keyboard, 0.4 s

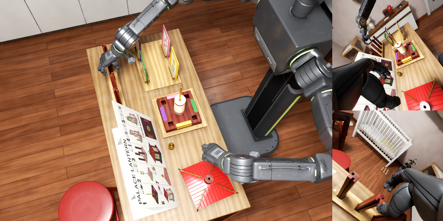R -226 1088 716, 1 100 0, -96 1 -29, 35, tips 13 16 104, 20 63 105, 5 63 105, -9 34 56, -18 33 50. L 177 1013 310, 0 100 0, 61 0 -79, 49, tips 13 -8 104, 20 -71 106, 5 -70 105, -8 -34 56, -18 -33 50. Base. Camera 1296, 1 90 44, 100 -1 0

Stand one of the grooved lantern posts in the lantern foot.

R> f13 w1 x1 thumb 0 1 0 index 0 -1 0 middle 0 -1 0
